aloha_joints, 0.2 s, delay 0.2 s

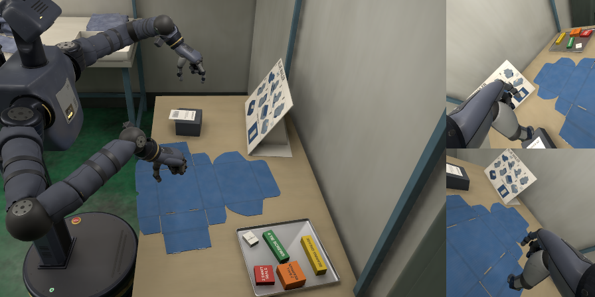R joints 77 70 -73 127 70 -61 32, 476 -214 982, 3 4 -100, 88 48 4, 46, tips 15 5 123, 15 89 124, 6 44 75, -10 40 67, -21 40 60. L joints 90 55 -66 114 75 -82 43, 530 194 1103, 3 -4 -100, -96 27 -4, 46, tips 15 -5 123, 15 -89 124, 6 -43 75, -10 -40 66, -21 -39 59. Torso joints 662. Base. Camera 574 -1066 1780, 6 78 -63, 100 -4 4
[1.577, 0.963, -1.146, 1.995, 1.303, -1.438, 0.744, 0.48, 0.015, -0.005, 0.123, 0.015, -0.089, 0.124, 0.006, -0.043, 0.075, -0.010, -0.040, 0.066, -0.021, -0.039, 0.059, 1.343, 1.228, -1.277, 2.220, 1.228, -1.066, 0.559, 0.48, 0.015, 0.005, 0.123, 0.015, 0.089, 0.124, 0.006, 0.044, 0.075, -0.010, 0.040, 0.067, -0.021, 0.040, 0.060, 0.662, 0.000, 0.000, 0.000]

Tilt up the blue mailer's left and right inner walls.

[1.362, 0.991, -1.171, 1.959, 1.401, -1.058, 0.268, 0.43, 0.015, -0.006, 0.121, 0.015, -0.087, 0.121, 0.006, -0.043, 0.074, -0.010, -0.040, 0.065, -0.020, -0.039, 0.059, 1.230, 1.357, -1.286, 2.121, 1.634, -0.809, -0.166, 0.46, 0.015, 0.007, 0.122, 0.014, 0.087, 0.123, 0.006, 0.044, 0.074, -0.010, 0.040, 0.066, -0.021, 0.040, 0.059, 0.662, 0.000, 0.000, 0.000]
